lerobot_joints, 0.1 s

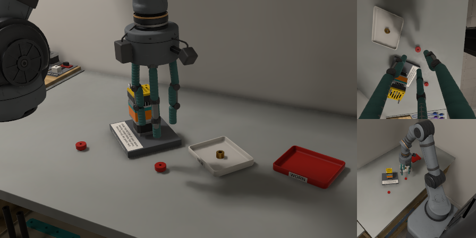R joints 41 -32 26 122 -10 37 -138, 483 -158 111, 0 0 -100, -88 -48 0, 58. Torso joints 816. Base. Camera -217 -584 535, 78 42 -46, 46 -89 -3
{"j1.pos": 41.4, "j2.pos": -31.6, "j3.pos": 26.3, "j4.pos": 122.0, "j5.pos": -9.9, "j6.pos": 36.9, "j7.pos": -137.6, "grip.pos": 45, "t1.pos": 816.4, "forward.pos": 0.0, "left.pos": 0.0, "turn_left.pos": 0.0}

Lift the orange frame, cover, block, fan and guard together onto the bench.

{"j1.pos": 37.2, "j2.pos": -29.8, "j3.pos": 21.0, "j4.pos": 115.6, "j5.pos": -13.6, "j6.pos": 50.7, "j7.pos": -132.7, "grip.pos": 58, "t1.pos": 816.3, "forward.pos": 0.0, "left.pos": 0.1, "turn_left.pos": 0.0}
